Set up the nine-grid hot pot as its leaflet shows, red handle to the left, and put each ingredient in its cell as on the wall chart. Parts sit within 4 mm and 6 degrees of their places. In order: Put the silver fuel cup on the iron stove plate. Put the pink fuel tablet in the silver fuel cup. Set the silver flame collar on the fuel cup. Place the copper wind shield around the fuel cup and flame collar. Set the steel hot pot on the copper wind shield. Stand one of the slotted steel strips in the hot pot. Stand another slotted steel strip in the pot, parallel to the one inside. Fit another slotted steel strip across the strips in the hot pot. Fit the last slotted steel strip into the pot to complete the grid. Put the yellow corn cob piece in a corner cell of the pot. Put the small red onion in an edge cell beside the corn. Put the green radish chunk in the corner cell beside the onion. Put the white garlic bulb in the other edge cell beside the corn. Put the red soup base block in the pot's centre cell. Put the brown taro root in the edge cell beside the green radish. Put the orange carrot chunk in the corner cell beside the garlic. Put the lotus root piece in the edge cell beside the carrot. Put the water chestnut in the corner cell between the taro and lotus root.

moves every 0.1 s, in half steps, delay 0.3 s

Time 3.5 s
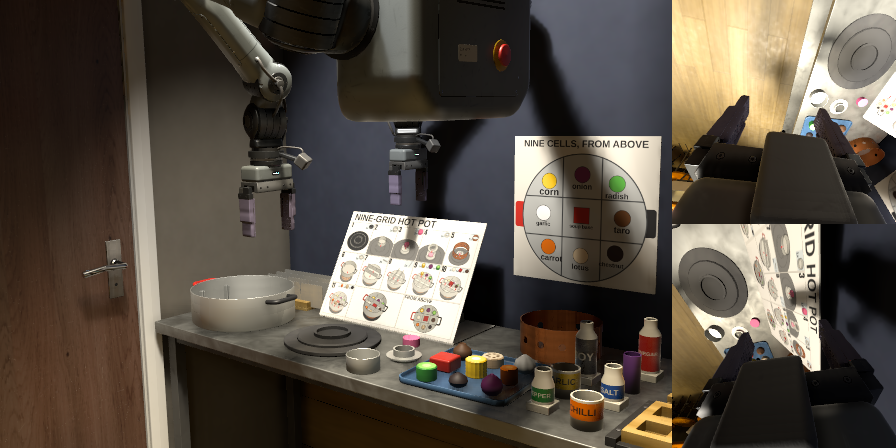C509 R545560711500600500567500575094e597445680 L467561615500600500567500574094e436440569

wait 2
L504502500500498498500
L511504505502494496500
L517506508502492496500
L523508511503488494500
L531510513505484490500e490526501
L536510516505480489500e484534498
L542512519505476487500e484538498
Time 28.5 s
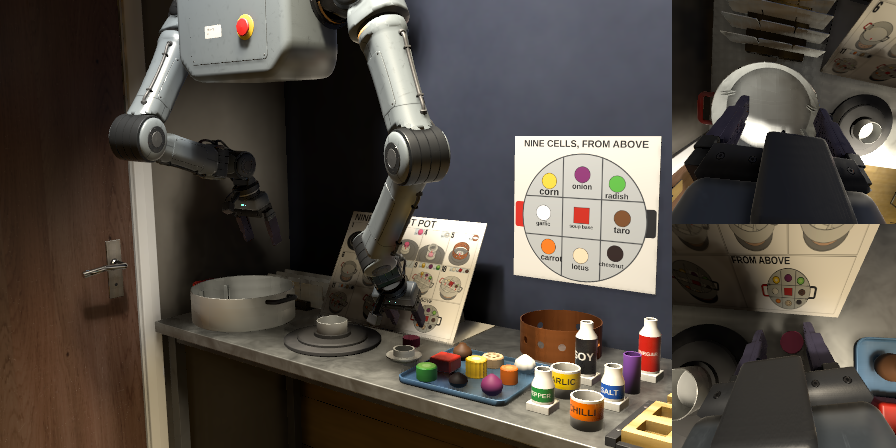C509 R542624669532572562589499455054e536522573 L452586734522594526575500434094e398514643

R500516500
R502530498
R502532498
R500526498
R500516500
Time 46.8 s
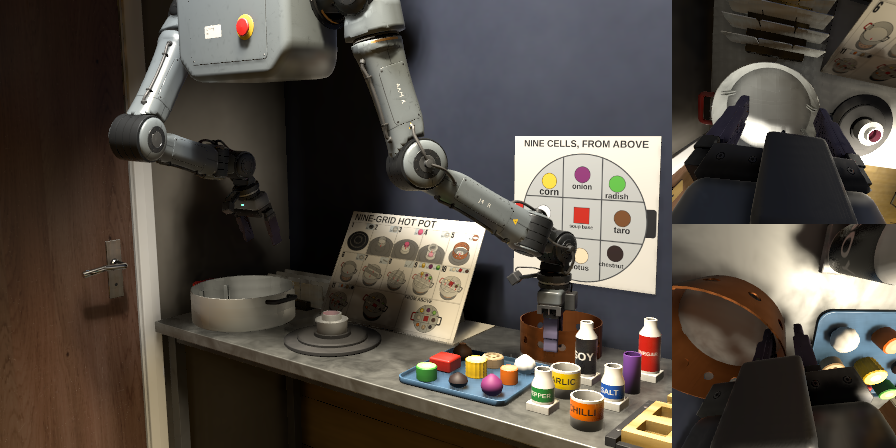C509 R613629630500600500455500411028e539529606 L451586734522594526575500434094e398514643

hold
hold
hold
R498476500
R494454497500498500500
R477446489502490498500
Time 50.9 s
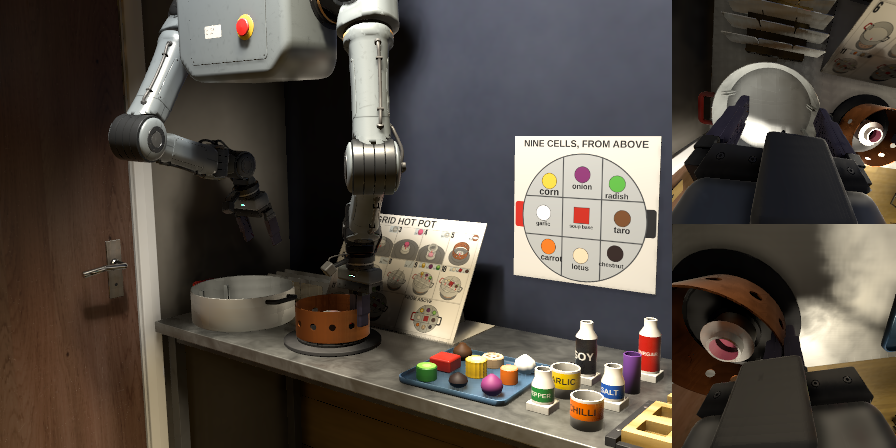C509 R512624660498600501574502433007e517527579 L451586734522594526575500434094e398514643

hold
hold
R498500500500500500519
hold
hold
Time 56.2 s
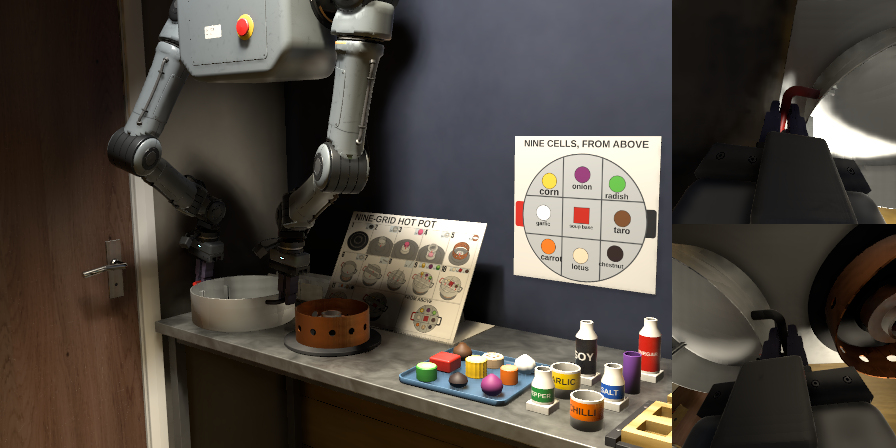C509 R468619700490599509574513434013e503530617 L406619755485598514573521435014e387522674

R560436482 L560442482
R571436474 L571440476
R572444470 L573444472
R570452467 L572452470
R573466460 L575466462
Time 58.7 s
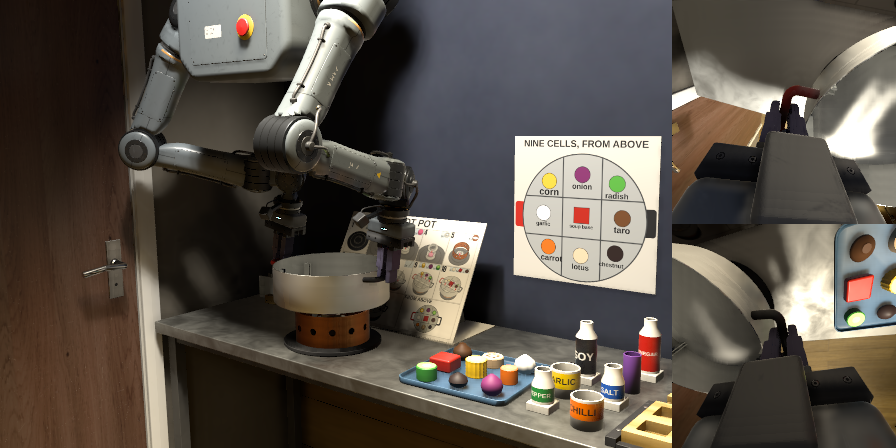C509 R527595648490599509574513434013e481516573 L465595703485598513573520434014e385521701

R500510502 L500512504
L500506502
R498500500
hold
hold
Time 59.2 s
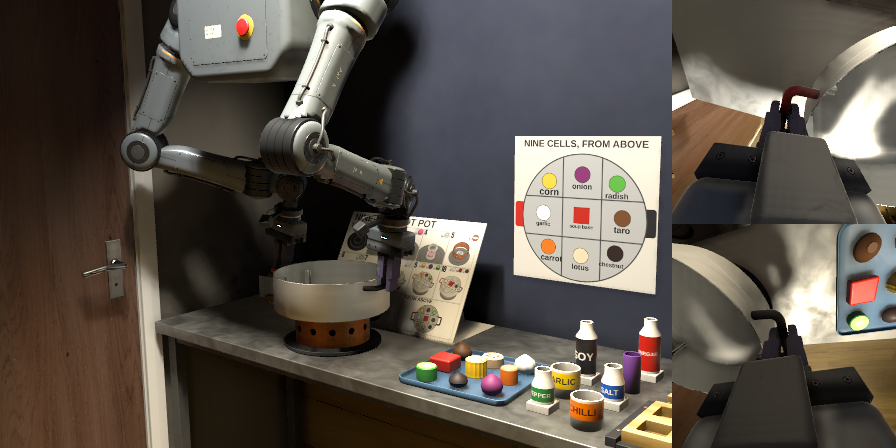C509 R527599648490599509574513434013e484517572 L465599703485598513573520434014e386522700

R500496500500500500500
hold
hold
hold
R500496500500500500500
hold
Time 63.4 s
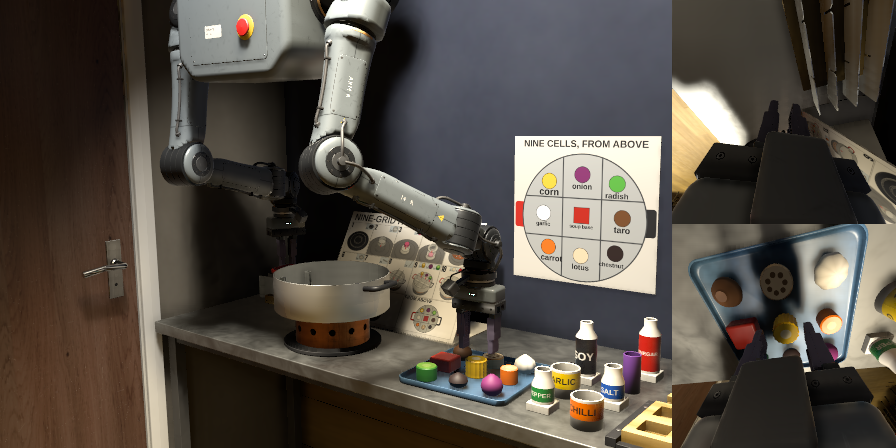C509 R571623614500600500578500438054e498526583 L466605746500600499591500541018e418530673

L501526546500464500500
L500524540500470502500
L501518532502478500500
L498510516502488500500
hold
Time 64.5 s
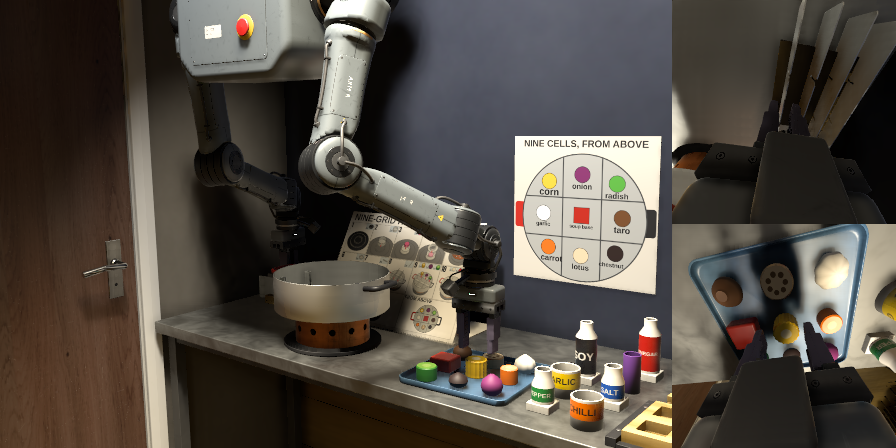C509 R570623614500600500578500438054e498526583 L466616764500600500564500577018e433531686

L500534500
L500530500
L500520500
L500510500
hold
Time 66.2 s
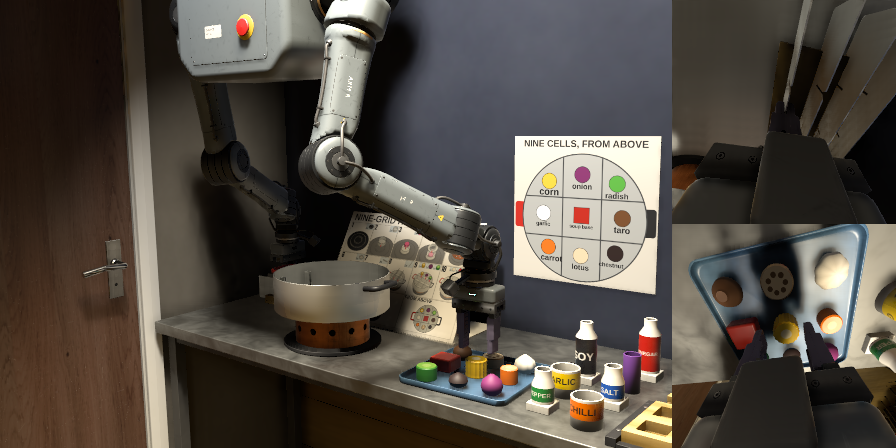C509 R570623614500600500578500438054e498526583 L465625764500600500564500577001e436531689

L500406498
L510412481
L521428458
L531440435
L537444424
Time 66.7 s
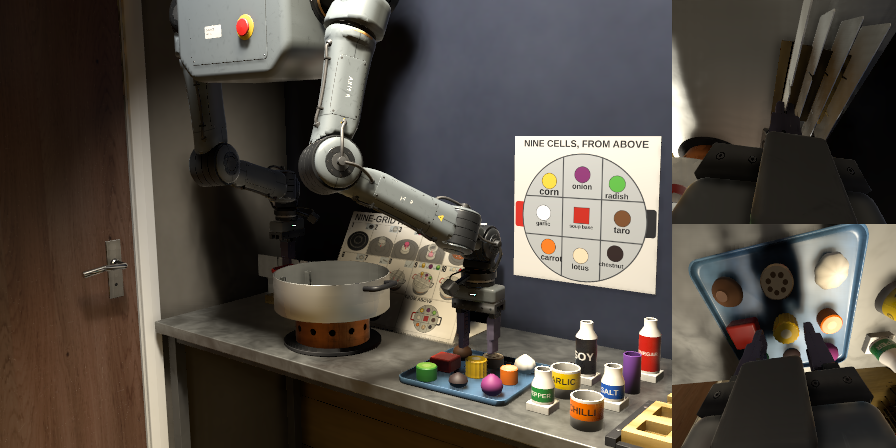C509 R570623614500600500578500438054e498526583 L466607763500600500564500577001e430531685

L539446418500502500500
L539446416
L537448416e443492522
L537452416
L542468412498502500500
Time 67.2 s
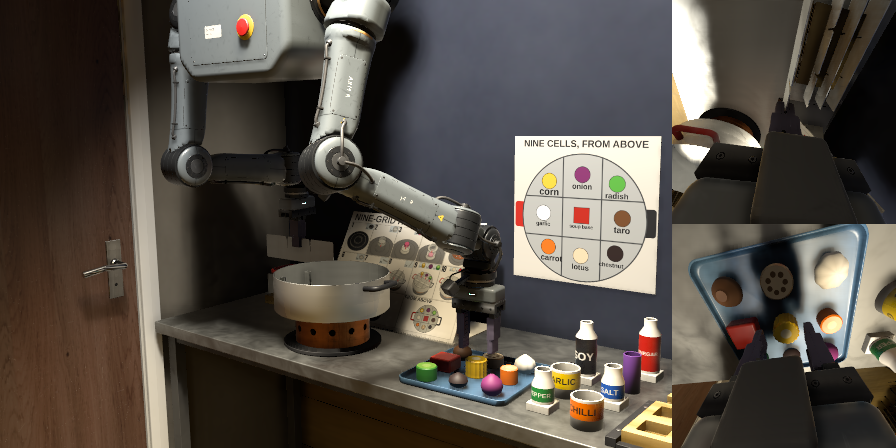C509 R570623614500600500578500438054e498526583 L475590744500600501565500576001e414531682

L544482408
L547492404
L545494404
L545494404500502500500
L547494404
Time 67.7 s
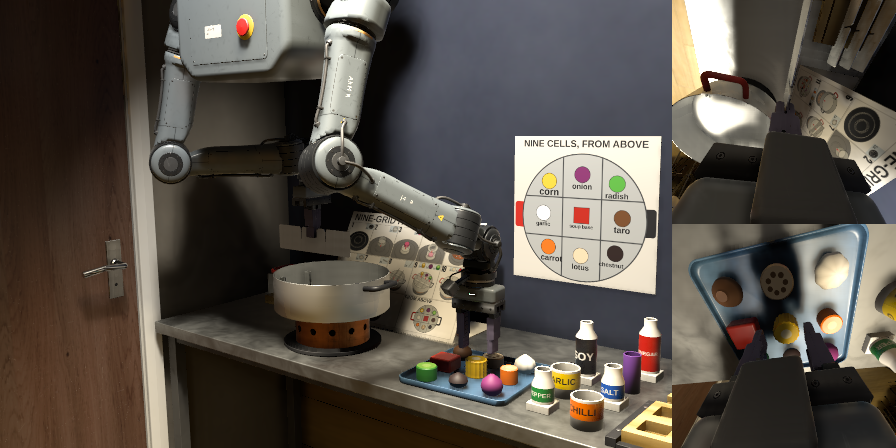C509 R570623614500600500578500438054e498526583 L485582722500600500565500576001e403529691

L547494404
L546496408
L538504426
L528510445500502500500
L515508471
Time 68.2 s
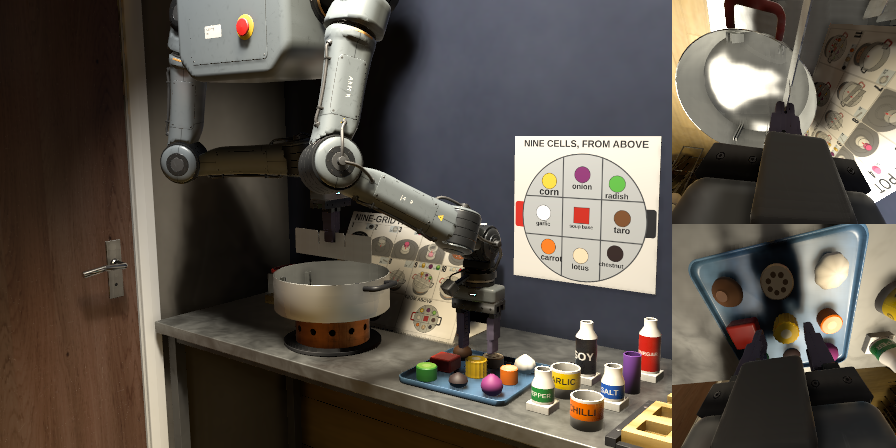C509 R570623614500600500578500438054e498526583 L497580695500600500566500575001e410530700

hold
hold
hold
L502520502
L500544502
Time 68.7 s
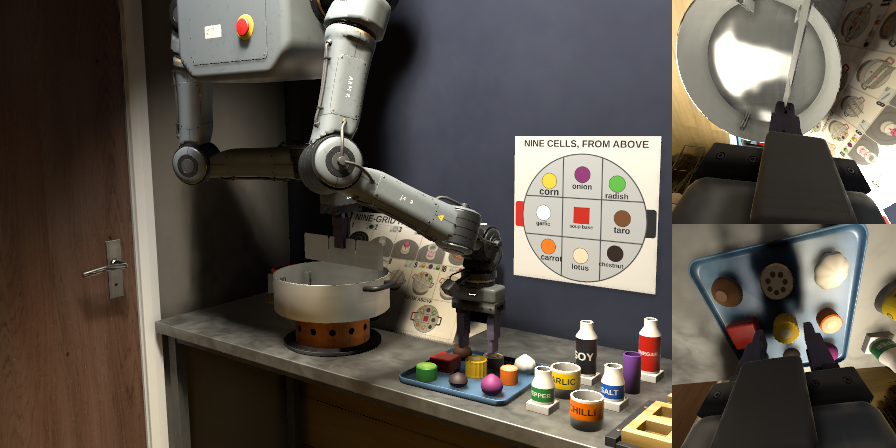C509 R570623614500600500578500438054e498526583 L503582682500600501567500574001e418531700

L498556500
L500558500
L502560500500500498500
L500560500
L500548500
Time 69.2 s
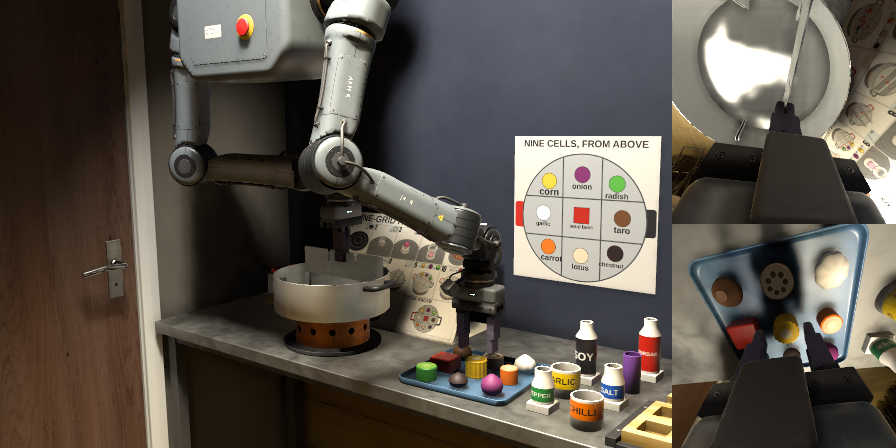C509 R570623614500600500578500438054e498526583 L503591683500600500567500574001e416531694

L500534500
L500516500
L500504500
hold
hold
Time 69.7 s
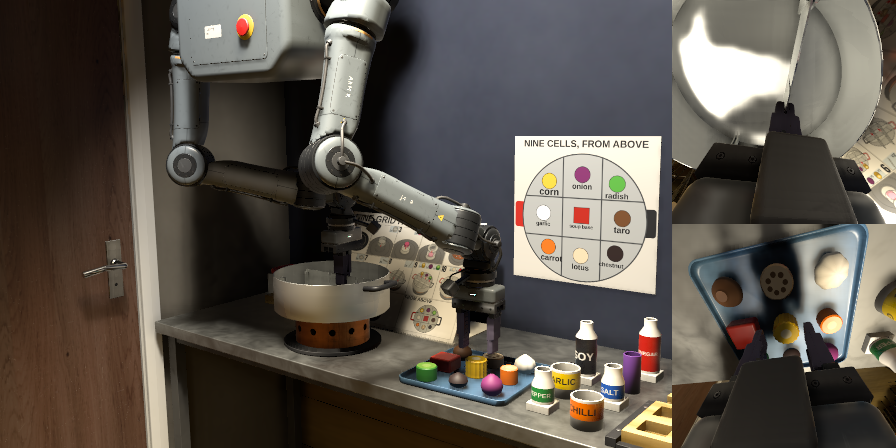C509 R570623614500600500578500438054e498526583 L503604683500600500567500574001e417531683

L500500500500500500516
hold
hold
hold
hold
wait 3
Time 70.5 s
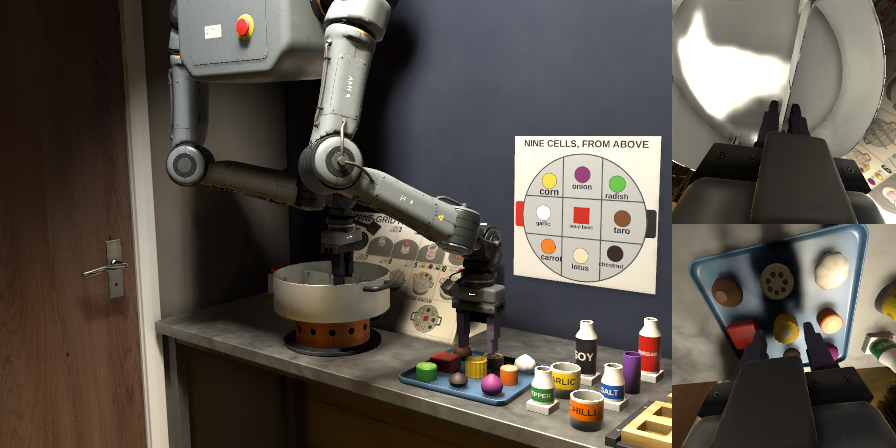C509 R570623614500600500578500438054e498526583 L503605683500600500567500574017e417531682

L500476500
L500448502
L499426506
L495418513
L486436535
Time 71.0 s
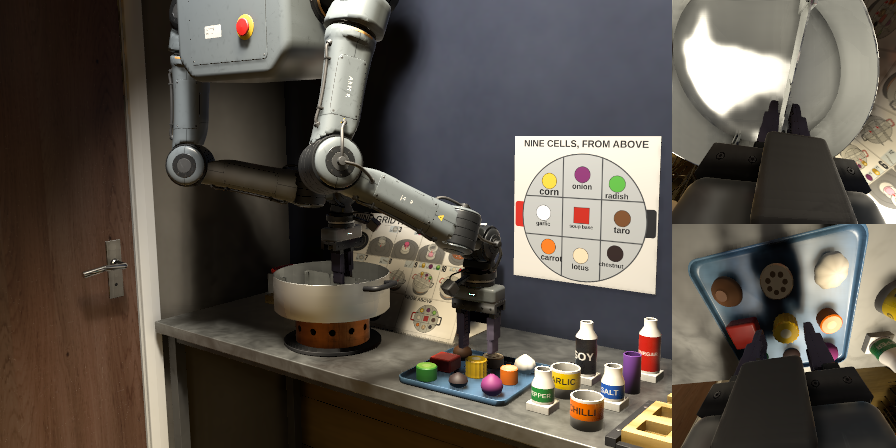C509 R570623614500600500578500438054e498526583 L503601683501600500567499574017e417531684

L480464558
L471494577500498502500
L468518591
L465528597
L465530597500498500500
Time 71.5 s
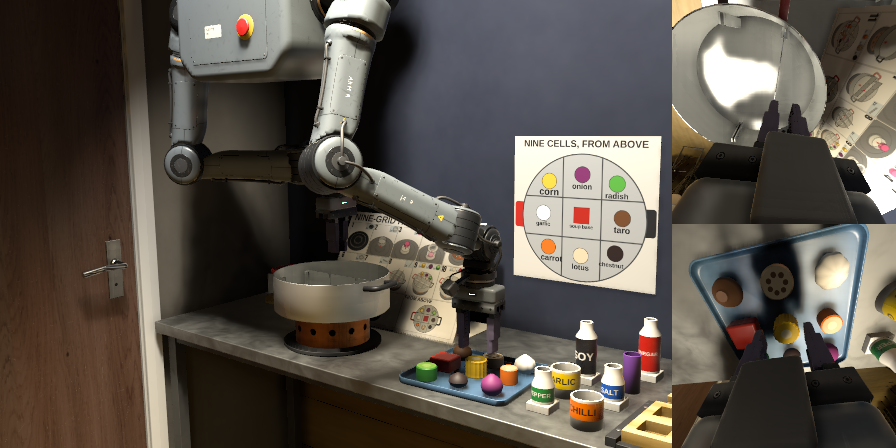C509 R570623614500600500578500438054e498526583 L500585693501600500567499574017e413531696

L465532599
L465536599
L465540597
L467542595
L467542595502498500500
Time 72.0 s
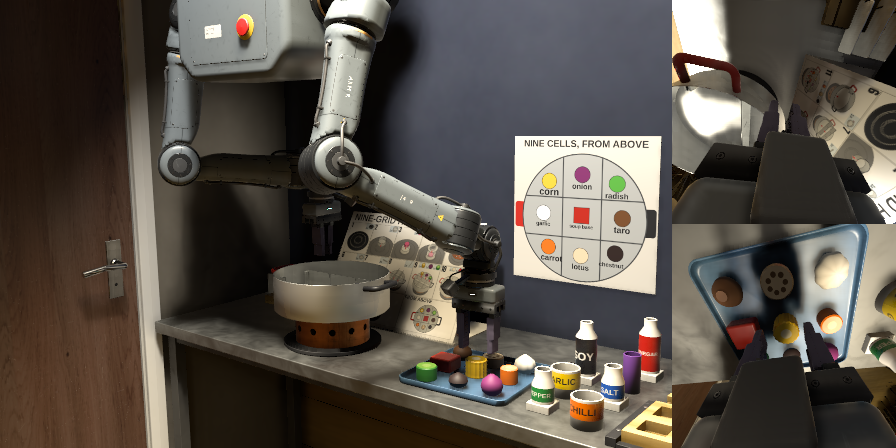C509 R570623614500600500578500438054e498526583 L490593719500600499566500576017e409530685

L467540595
L467540595
L467542595
L468540593500498500500
L468538589e530500556
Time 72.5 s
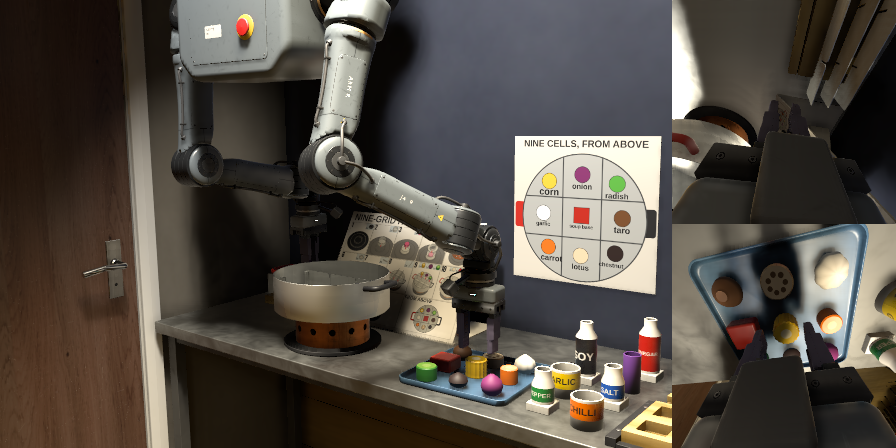C509 R570623614500600500578500438054e498526583 L480605745500600500565500576017e421531679

L474532576e518498552
L478524556e516498540
L491512529
hold
hold
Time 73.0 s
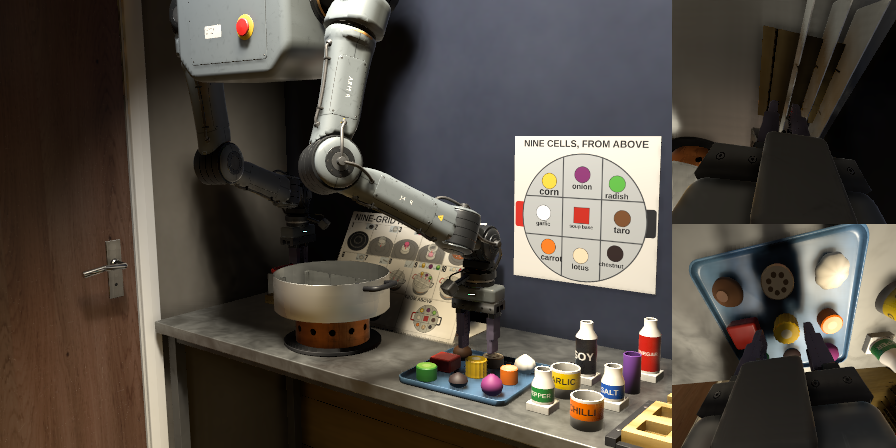C509 R570623614500600500578500438054e498526583 L472615768500600499564501577017e432531692

hold
L500512500
L500524500
L500532500
L500534500
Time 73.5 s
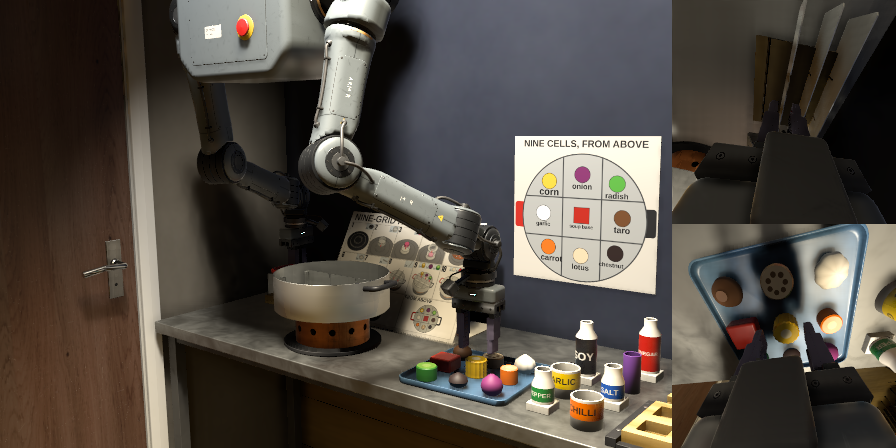C509 R570623614500600500578500438054e498526583 L471616771500600500564500577017e433531695

L500530500
L500522500
L500510500
hold
L500500500502500500483
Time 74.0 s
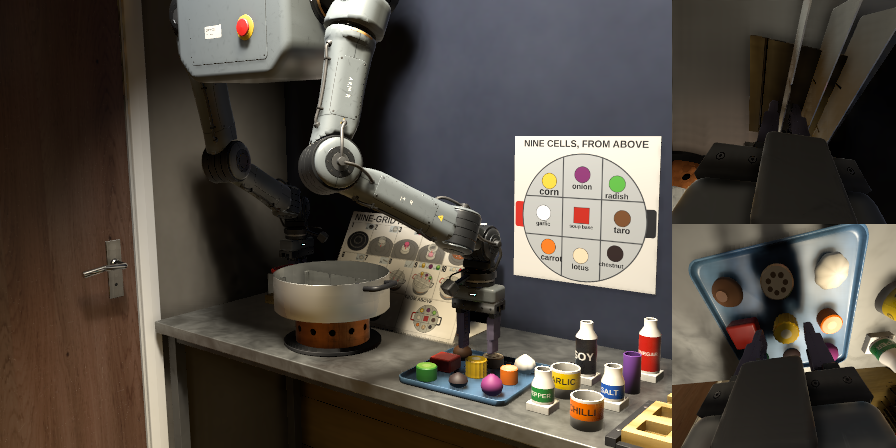C509 R570623614500600500578500438054e498526583 L471625771500600499564500577017e435531697

hold
hold
hold
hold
hold
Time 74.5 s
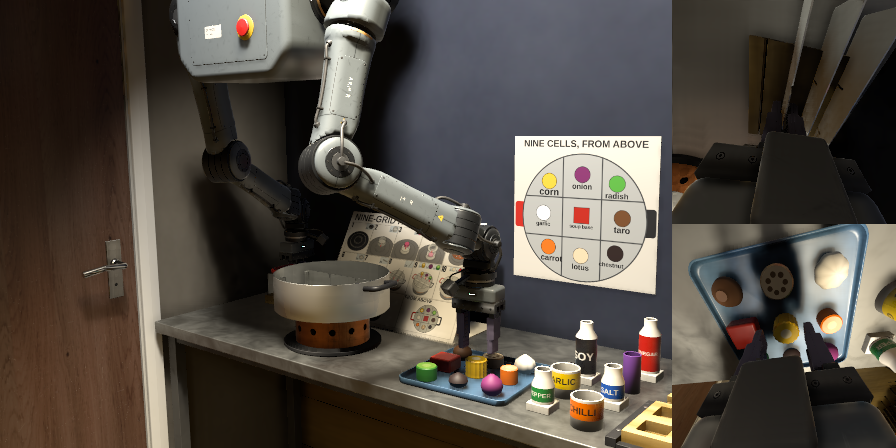C509 R570623614500600500578500438054e498526583 L471625770500600500564500577011e435531698

L500476500
L500448500
L500422500
L500404500
L500396500
L499402494
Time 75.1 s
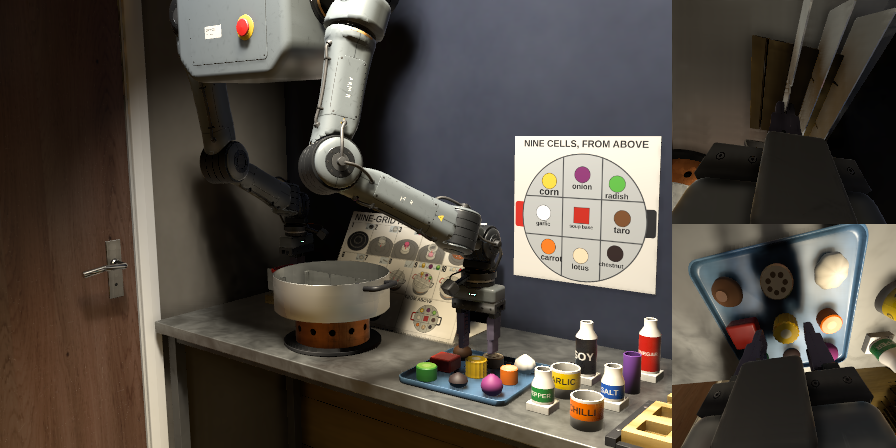C509 R570623614500600500578500438054e498526583 L471622771500600501564500577001e434531695

L497422472
L496444443
L495462419
L494470405
L497472397498502500500
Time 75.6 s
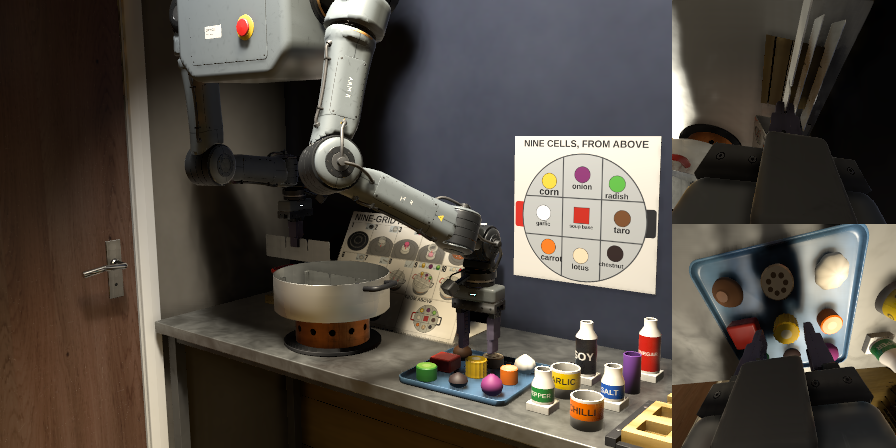C509 R570623614500600500578500438054e498526583 L471594768500600501564499577001e425532690

L501472398
L505474398
L507478398
L509486396500502500500e434480501
L513492397e442482514
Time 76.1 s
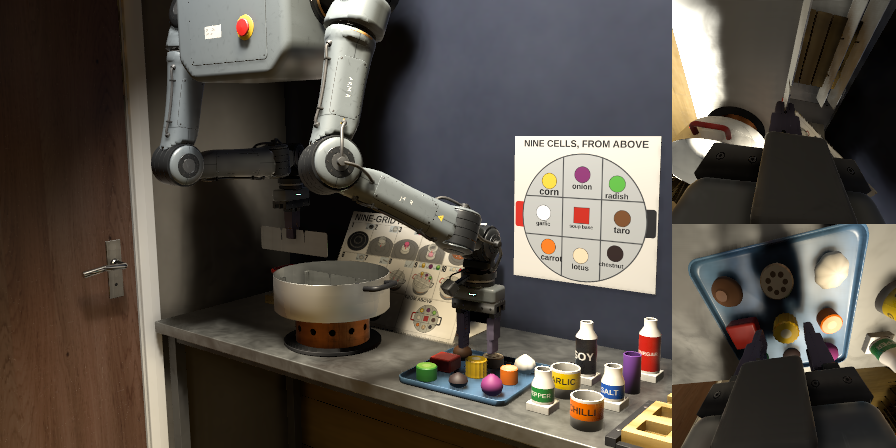C509 R570623614500600500578500438054e498526583 L470585742500600500565500576001e408530678

L519494397e454484533
L523496398
L525496398498502500500
L527496400
L533496401
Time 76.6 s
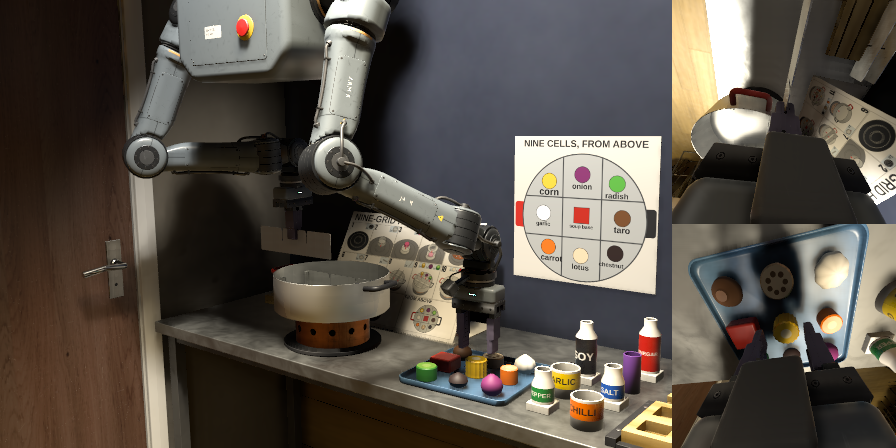C509 R570623614500600500578500438054e498526583 L474581713500600501566500576001e390524681

L535496401
L539498404500502500500
L540498406
L537504424
L528510447
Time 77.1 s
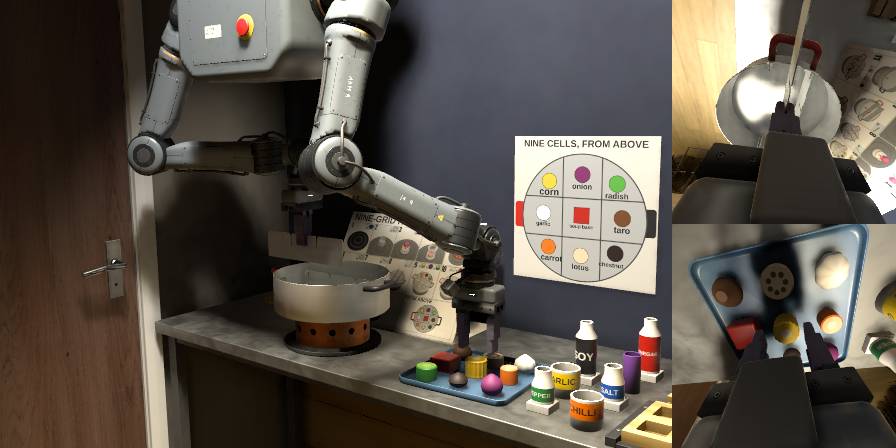C509 R570623614500600500578500438054e498526583 L481580685500600500566500575001e393525698

L517510474
hold
hold
L500498500
L500502500
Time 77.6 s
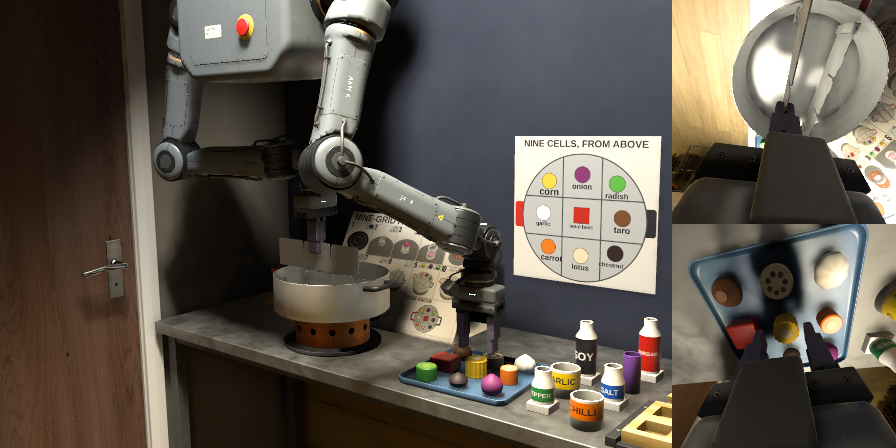C509 R571623614500600500578500438054e498526583 L489582667500600500567500575001e406529701

L500520500
L500540502
L502554500
L500560500
L500560500
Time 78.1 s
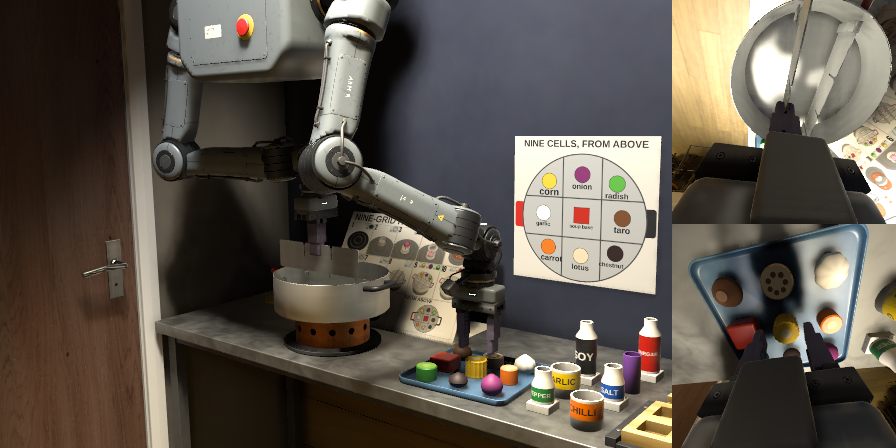C509 R570623614500600500578500438054e498526583 L489584667500600500567500574001e405529700

L500558500
L500548500
L500534502
L500516500
L500504500
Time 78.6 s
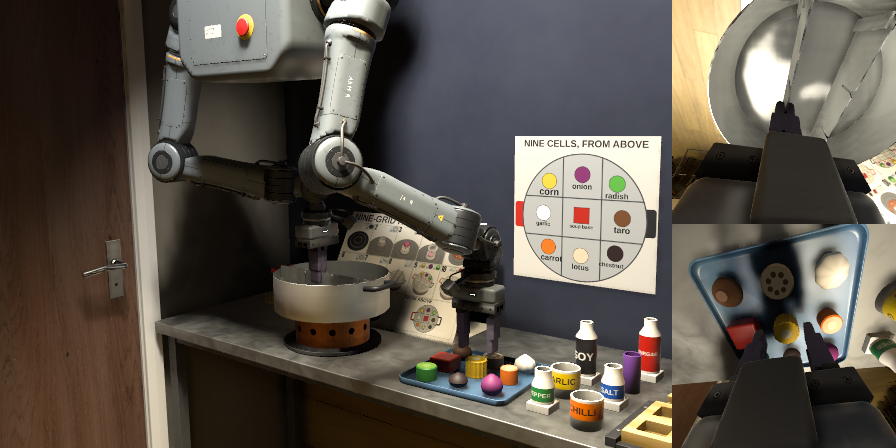C509 R570623614500600500578500438054e498526583 L489598667500600500567500574001e405529693

hold
hold
L500500500500500500516
hold
hold
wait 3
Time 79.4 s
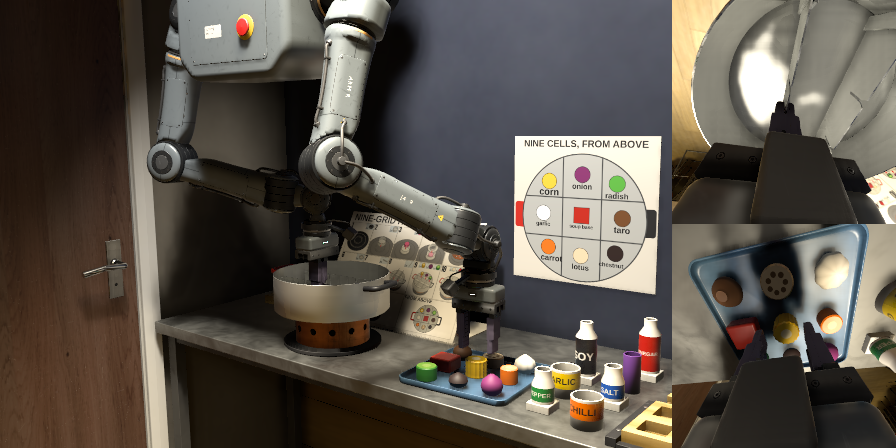C509 R570623614500600500578500438054e498526583 L489605667500600500567500574001e405529691

hold
hold
L500476500
L500450500
L500430504
L495420510
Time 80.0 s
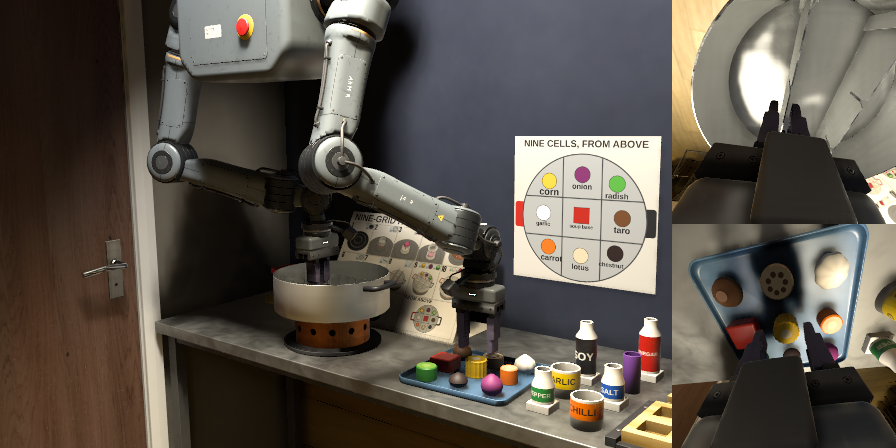C509 R570623614500600500578500438054e498526583 L489605667500600500567500574017e405529690

L489432531
L480458554
L474488574
L472508588
L473518596500498500500
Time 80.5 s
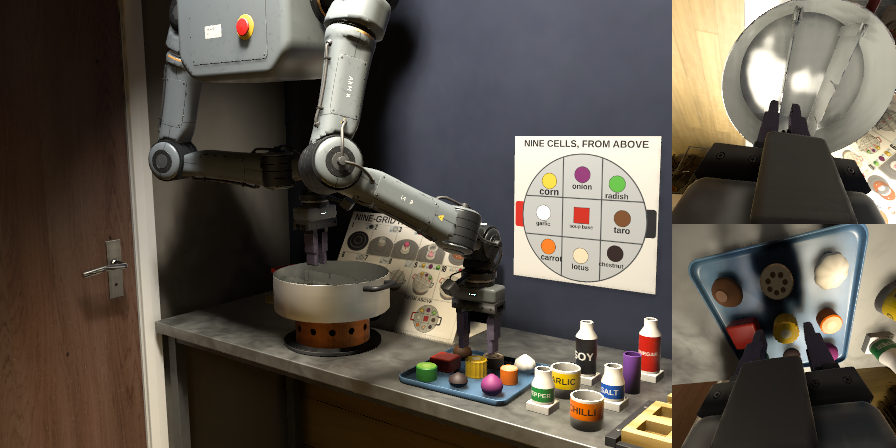C509 R571623614500600500578500438054e498526583 L488587671500600500567500574017e403528699

L475520600
L477520600
L479520602
L483520603502498500500
L485522603
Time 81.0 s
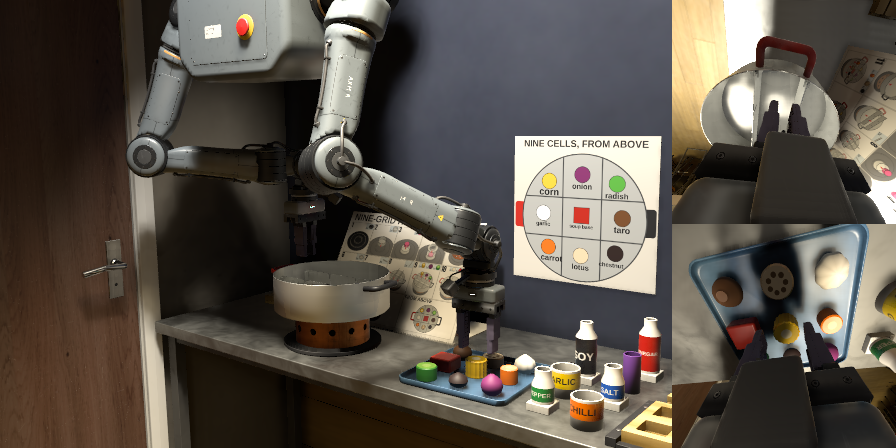C509 R570623614500600500578500438054e498526583 L481588694500600499566501575017e392525687

L489528601
L491534598
L493536598
L497536598
L500538597502498500500
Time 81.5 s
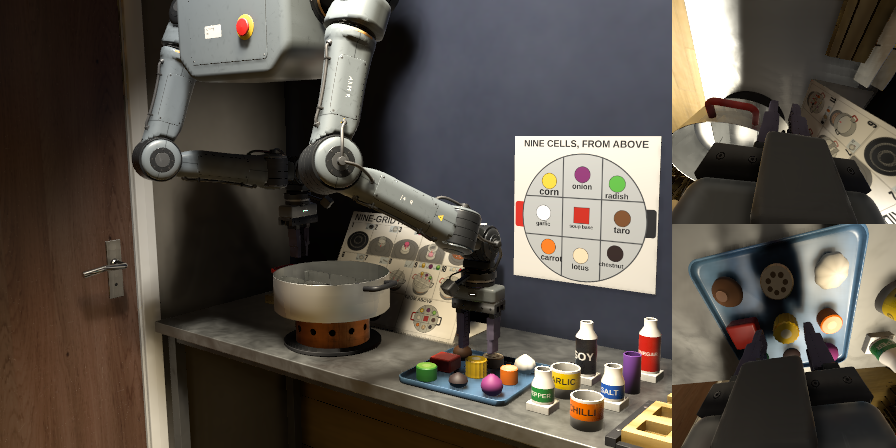C509 R570623614500600500578500438054e498526583 L475594722500600499565500576017e401527673

L502538597
L504536597e549510564
L507534597
L507536597
L510534592500498500500
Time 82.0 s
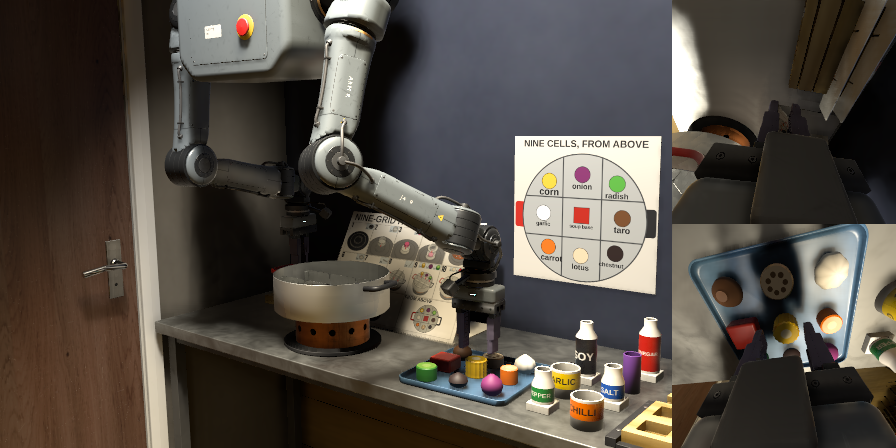C509 R570623614500600500578500438054e498526583 L474605749500600500565500576017e420531680

L508528575
L506520555
L505510529
hold
hold
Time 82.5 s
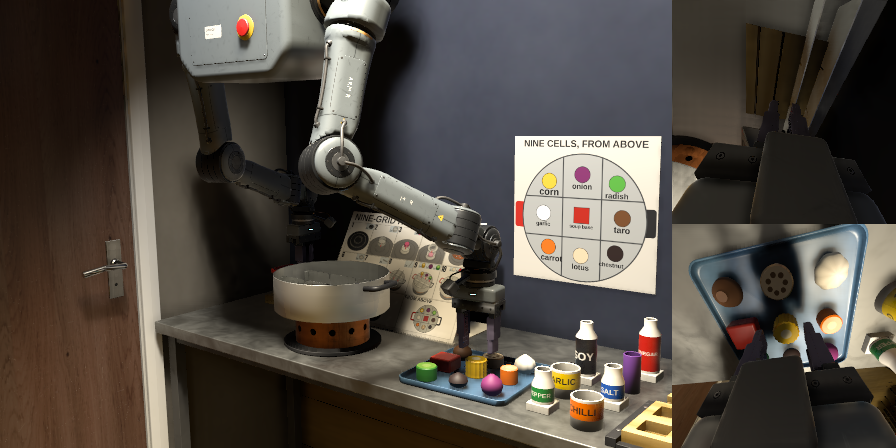C509 R571623614500600500578500438054e498526583 L476614774500600499564501577017e432530701

hold
L500512500
L500526500
L498534500
L500534500
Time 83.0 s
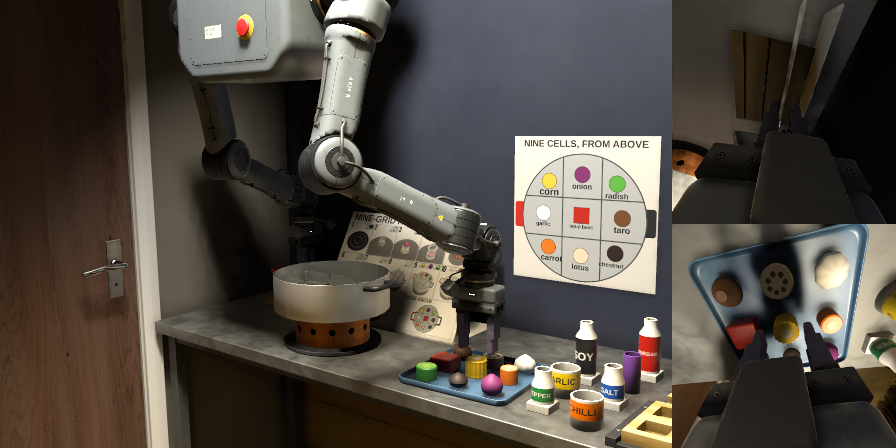C509 R570623614500600500578500438054e498526583 L477616778500600500564500577017e434530704

L500528500
L500520500
L500512500
hold
hold
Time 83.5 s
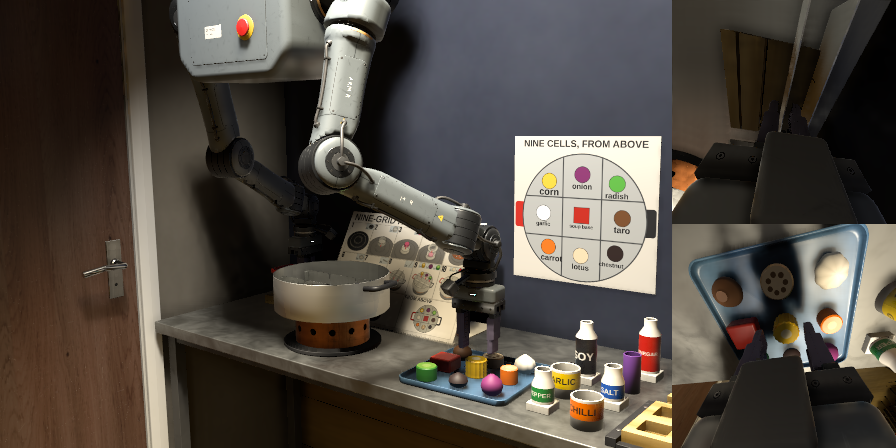C509 R570623614500600500578500438054e498526583 L477624777500600500564500577017e436529707

L500498498500500500483
hold
L500500500
hold
hold
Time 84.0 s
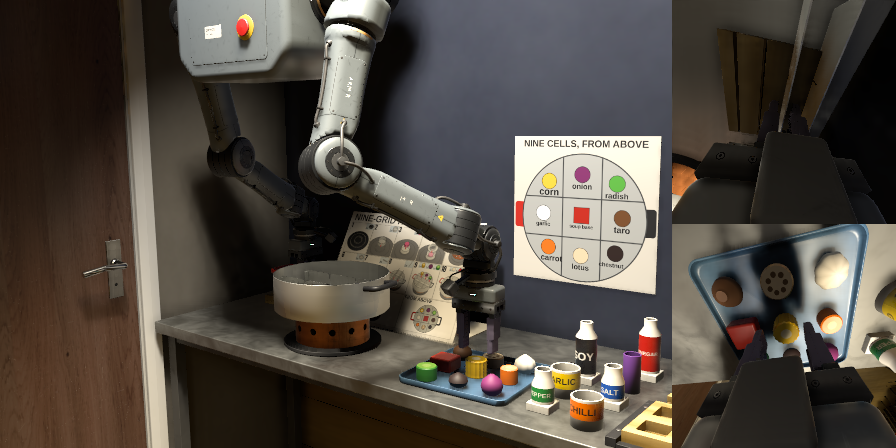C509 R570623614500600500578500438054e498526583 L477625778500600500564500577017e437528708

hold
hold
hold
L500476500
L498450498500502500500
L486436484502508500500
